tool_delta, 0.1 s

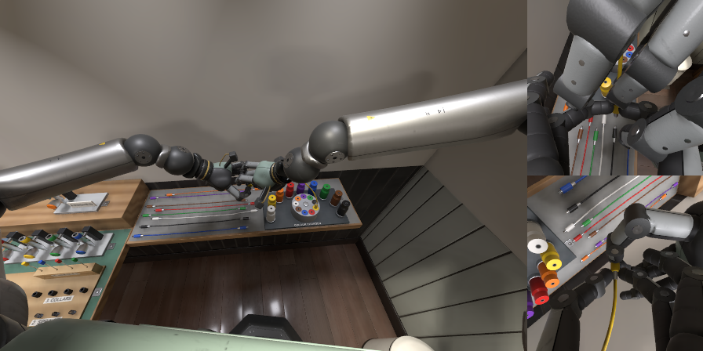R -31 433 380, -48 76 45, -80 -58 12, 5, tips 0 -11 146, 23 41 147, 0 11 147, -23 41 147. L -45 459 386, 77 63 15, 14 6 -99, 4, tips 0 13 129, 23 -77 145, 0 -9 130, -23 -89 140. Base. Camera 1513, 0 72 69, 100 0 0

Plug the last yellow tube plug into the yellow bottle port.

R500500500500500500495t500510496i500500500m500492498r500500500 L500500500500500500496t500485492i500500500m500527474r500500500 B500500500
